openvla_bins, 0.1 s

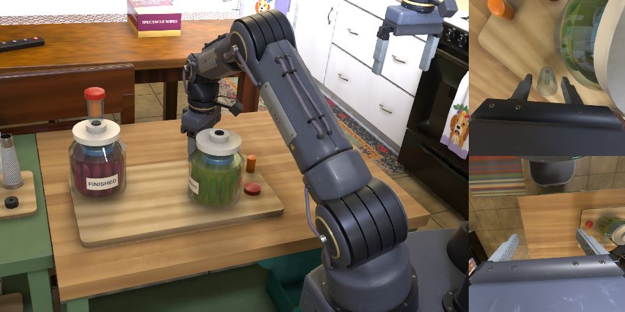R 344 -185 1086, -9 85 51, -92 13 -37, 110. L -85 -8 1296, -8 85 52, -46 43 -78, 55. Base. Camera 736, 9 -85 -51

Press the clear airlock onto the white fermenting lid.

128 128 128 128 128 128 255 128 128 128 128 128 128 34 128 128 128
